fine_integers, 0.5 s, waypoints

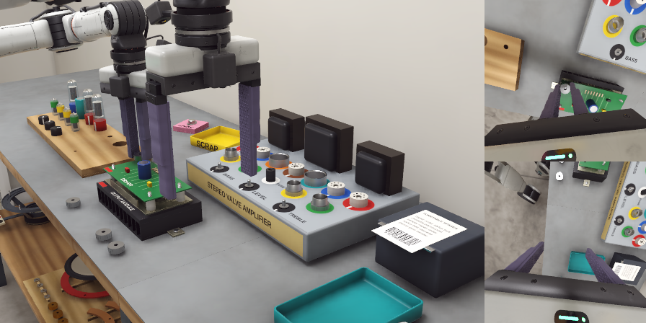R 524 -202 1016, 0 0 -100, 91 42 0, 108. L 425 205 909, 1 0 -100, 74 -67 0, 24. Camera 467 -850 1288, 14 92 -36, 99 -16 -3
52419,-20243,101616,-16900,-26473,79,10755,42500,20481,90897,28699,12768,104,2434

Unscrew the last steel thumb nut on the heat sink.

52413,-20250,101634,-16895,-26475,79,10755,42560,20432,90900,16620,26584,39,0
